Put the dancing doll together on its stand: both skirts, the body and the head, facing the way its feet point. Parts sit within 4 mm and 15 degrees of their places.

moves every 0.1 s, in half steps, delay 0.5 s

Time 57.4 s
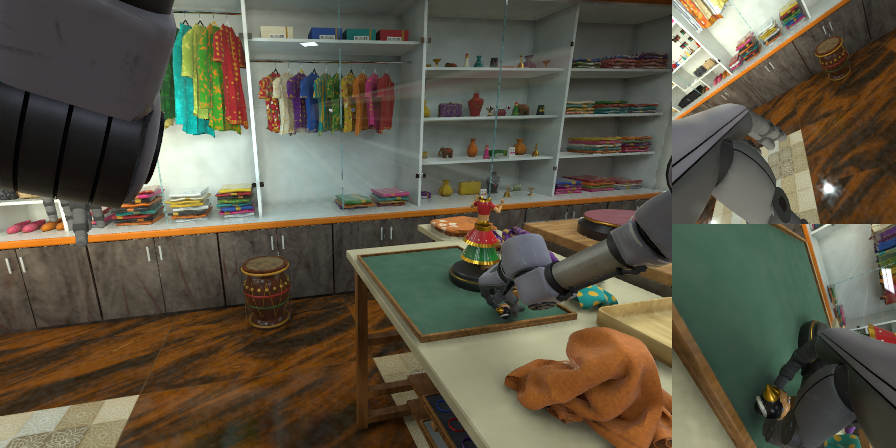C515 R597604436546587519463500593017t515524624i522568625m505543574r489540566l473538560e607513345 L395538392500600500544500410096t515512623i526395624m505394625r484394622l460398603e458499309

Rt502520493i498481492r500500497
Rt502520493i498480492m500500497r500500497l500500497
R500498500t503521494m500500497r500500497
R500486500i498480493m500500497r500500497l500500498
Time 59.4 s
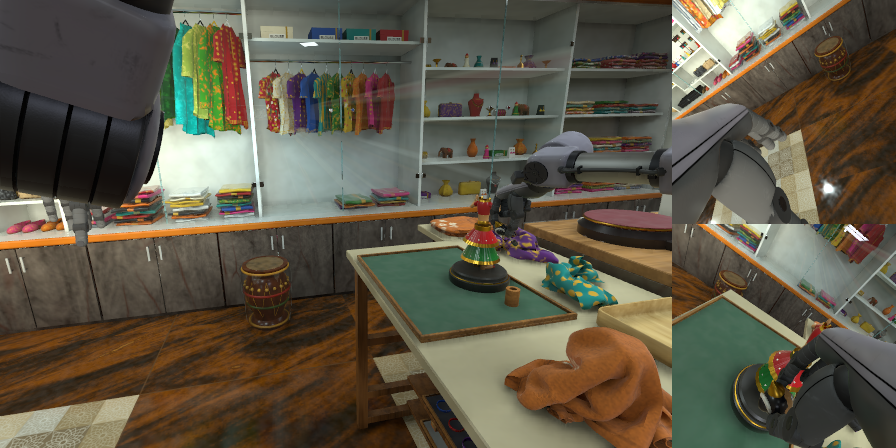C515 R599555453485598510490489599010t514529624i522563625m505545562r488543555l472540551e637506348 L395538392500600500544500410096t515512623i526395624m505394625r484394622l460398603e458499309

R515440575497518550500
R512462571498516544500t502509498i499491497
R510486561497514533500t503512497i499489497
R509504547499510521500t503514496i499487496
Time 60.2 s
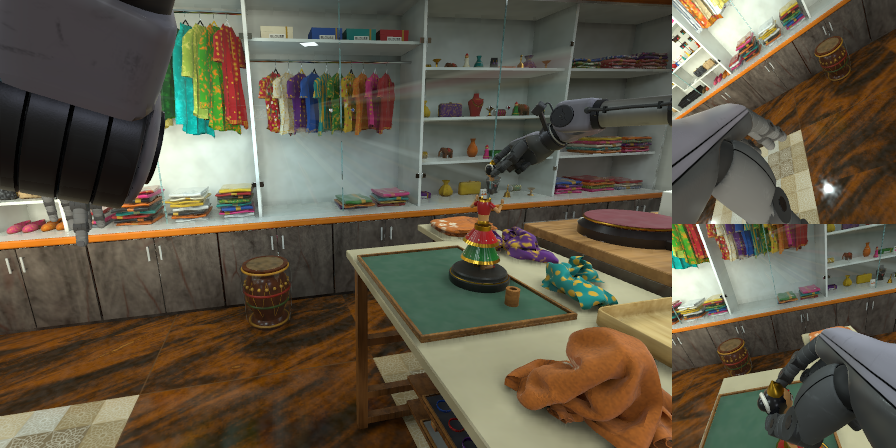C515 R602528481428567515520499598012t515528624i522564625m505545562r488543555l472540551e654489370 L395538392500600500544500410096t515512623i526395624m505394625r484394622l460398603e458499309

hold
R500502500
R500502500500504498500i499492498
R498502498502506498500
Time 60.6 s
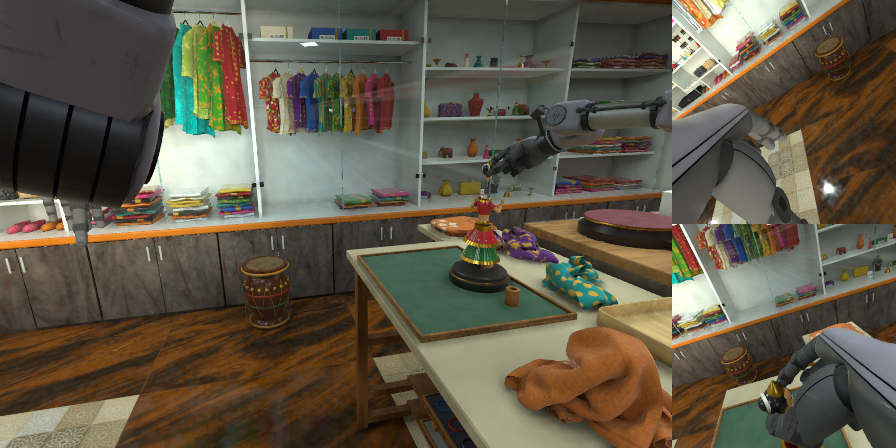C515 R603530485425564517522500598009t515529624i522562625m505545562r488543555l472540551e650490373 L395538392500600500544500410096t515512623i526395624m505394625r484394622l460398603e458499309

R495504495503510497500
R495506495503514495500
R493506495503516495500
R493506495503516495500
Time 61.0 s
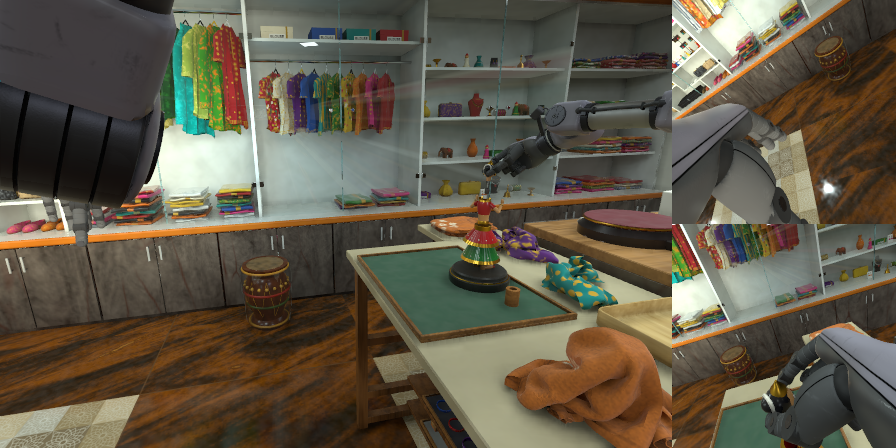C515 R603530485425564517523500597010t515529624i522563625m505545562r488543555l472540551e650491372 L395538392500600500544500410096t515512623i526395624m505394625r484394622l460398603e458499309

R493506495503516495500
R493506497503514495500
R496510499t501508498
R498516498502504500500
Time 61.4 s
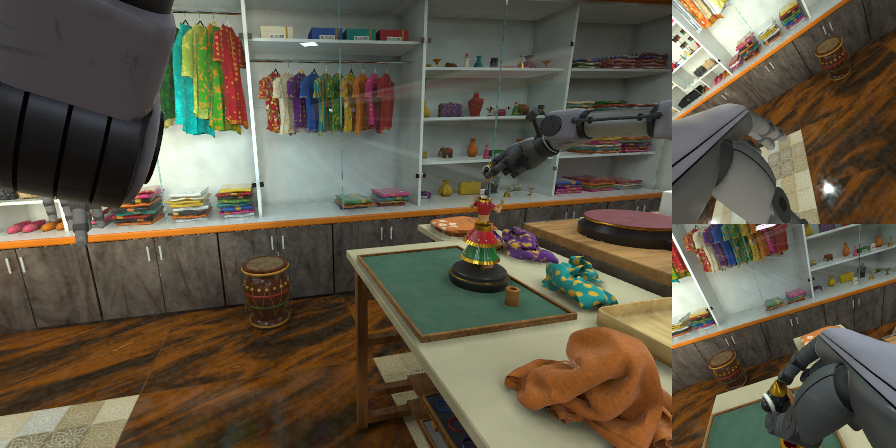C515 R602531485429566525531497595010t516529624i522563625m505545562r488543555l472540551e647495369 L395538392500600500544500410096t515512623i526395624m505394625r484394622l460398603e458499309

R500520498
R500522500
R500522502
R500524500
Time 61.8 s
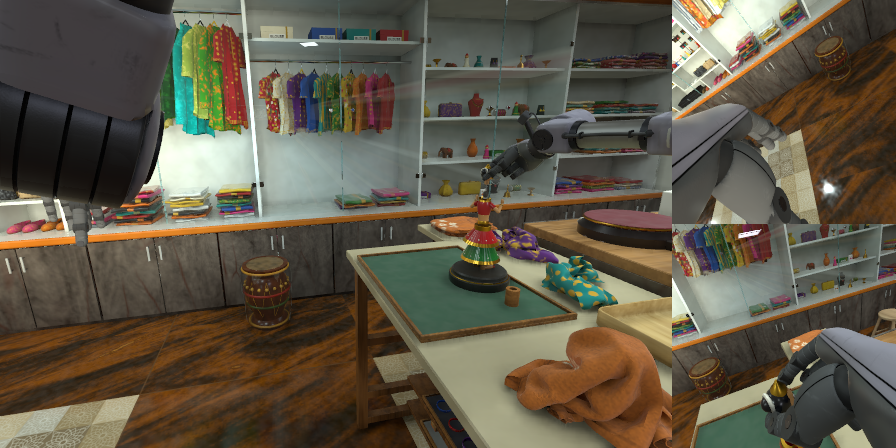C515 R601533484434568533540495592010t515529624i522563625m505545562r488543555l472540551e642499366 L395538391500600500544500410096t515512623i526395624m505394625r484394622l460398603e458499309

R500524498
R500522500
R500518500
R500514500
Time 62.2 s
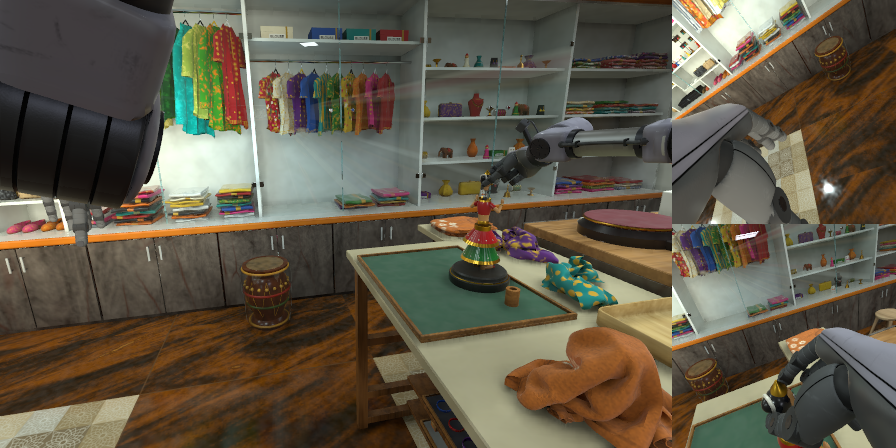C515 R601537484434567534541494591010t515529624i522563625m505545562r488543555l472540551e640500365 L395538392500600500544500410096t515512623i526395624m505394625r484394622l460398603e458499309

hold
hold
Rt501510497i499489496
Rt501509498i499491497
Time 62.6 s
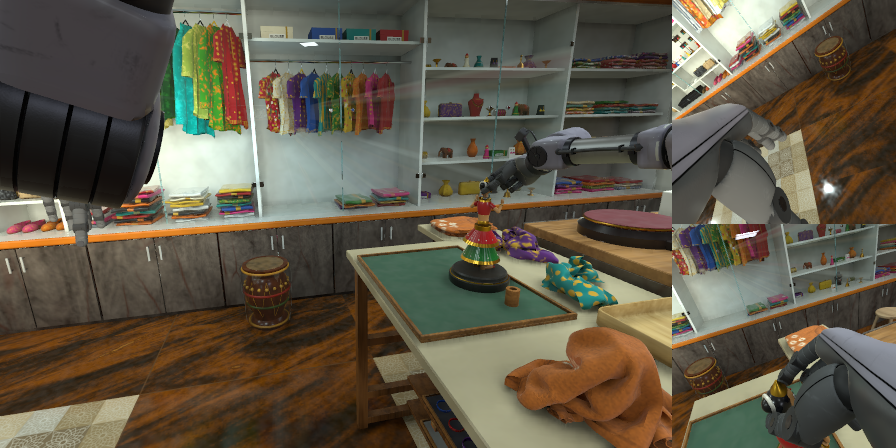C515 R601542484434567534540494591010t515529624i522563625m505545562r488543555l472540551e638501365 L395538392500600500544500410096t515512623i526395624m505394625r484394622l460398603e458499309

Rt501507498i500492497
Rt501503500i500498500
Rt501500500i500501500
Rt500499500
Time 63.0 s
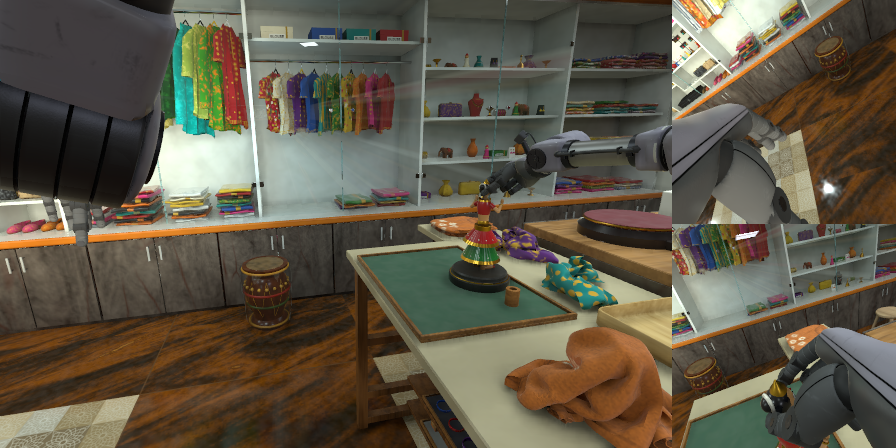C515 R601542484434567534541494591010t515529624i522563625m505545562r488543555l472540551e637502365 L395538392500600500544500410096t515512623i526395624m505394625r484394622l460398603e458499309

Ri500501500
Rt500499500i500501500
Rt500497500i500503500
Rt500493500i501507500m500499503r500499503l500499502
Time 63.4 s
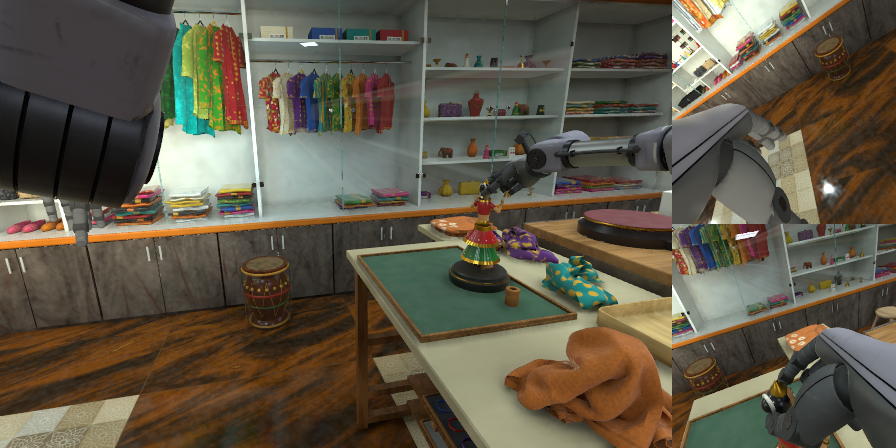C515 R601543484434567534541494591011t515529624i522564625m505545562r488543555l472540551e637502365 L395538392500600500544500410096t515512623i526395624m505394625r484394622l460398603e458499309

Rt500490500i501510500m500499506r500498506l500498505
Rt500491500i501510500m500500506r500498507l501498505
Rt500494500m500500506r500499506l500499505
Rm500500506r500499504
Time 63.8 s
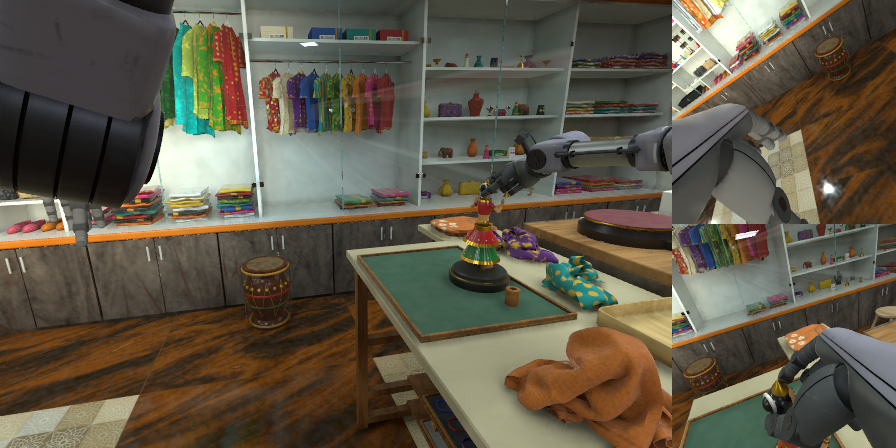C515 R601543484434567534541494591013t515527624i522565625m505545562r488543555l472540551e637502365 L395538392500600500544500410096t515512623i526395624m505394625r484394622l460398603e458499309

Rr500499503l500500502
hold
R502498500m500500501r500500501l500500501
R506490499
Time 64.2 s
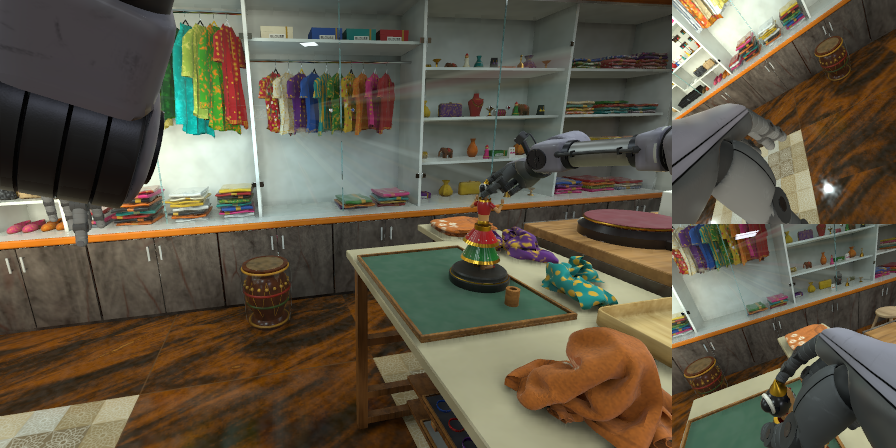C515 R601543484434567534541494591029t515517624i523577625m505544569r489541563l473538557e637502365 L395538392500600500544500410096t515512623i526395624m505394625r484394622l460398603e458499309

R509478496
R511464493
R511452493
R509438496
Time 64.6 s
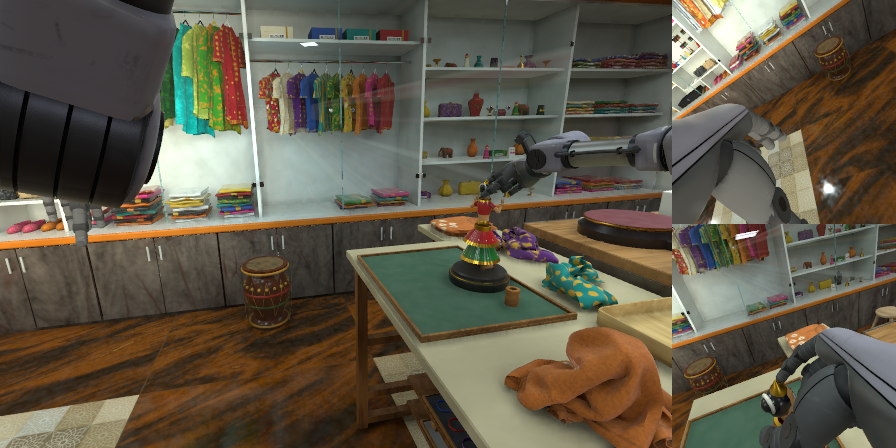C515 R601543484434567534541494591030t515515624i523578625m505544574r489540566l473538559e637502365 L395538392500600500544500410096t515512623i526395624m505394625r484394622l460398603e458499309

R507430496
R505432497
R502440500
R500456500
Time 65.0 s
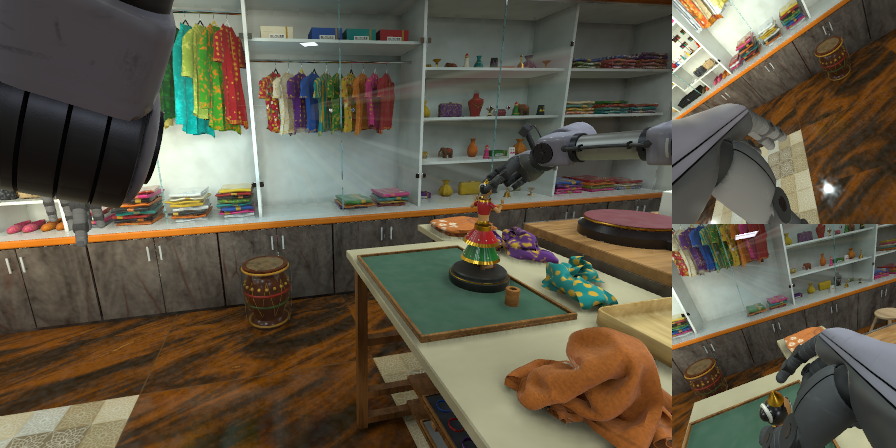C515 R603536483434567534541494591030t515515624i523578625m505544574r489540566l473538559e643499364 L395538391500600500544500410096t515512623i526395624m505394625r484394622l460398603e458499309

R500470500
R500486500
hold
R500500500
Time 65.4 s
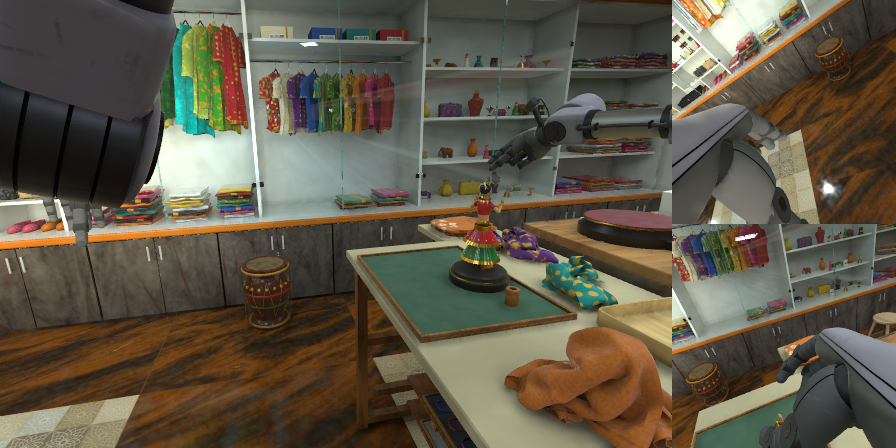C515 R604522482434567534541494591030t515515624i523578625m505544574r489540566l473538559e652493365 L395538392500600500544500410096t515512623i526395624m505394625r484394622l460398603e458499309

hold
hold
hold
hold
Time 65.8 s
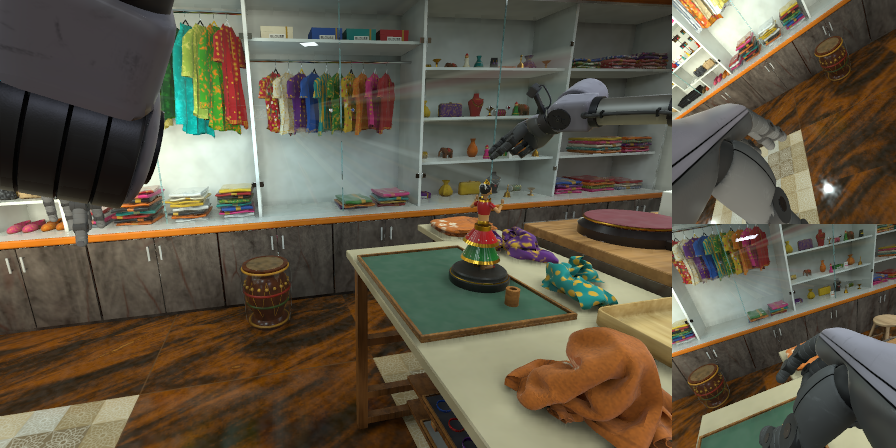C515 R604518482434567534541494591030t515515624i523578625m505544574r489540566l473538559e654491366 L395538392500600500544500410096t515512623i526395624m505394625r484394622l460398603e458499309

R500500502
hold
hold
hold
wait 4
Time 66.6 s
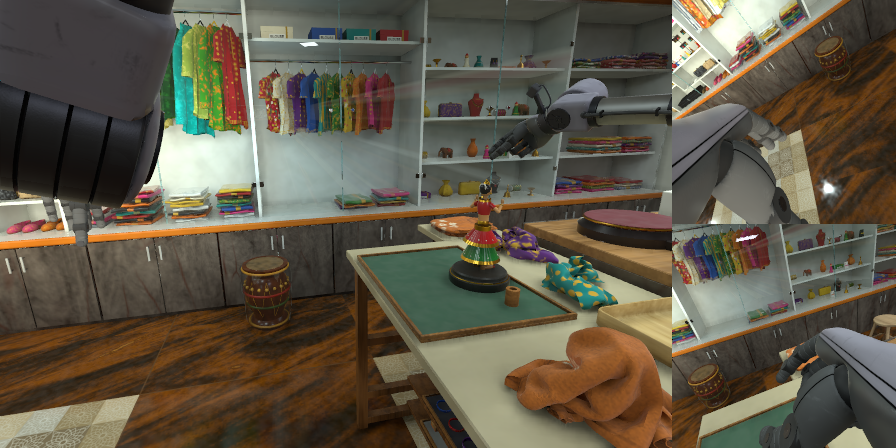C515 R604518483434567534541494591030t515515624i523578625m505544574r489540566l473538559e654491366 L395538392500600500544500410096t515512623i526395624m505394625r484394622l460398603e458499309

hold
hold
hold
hold
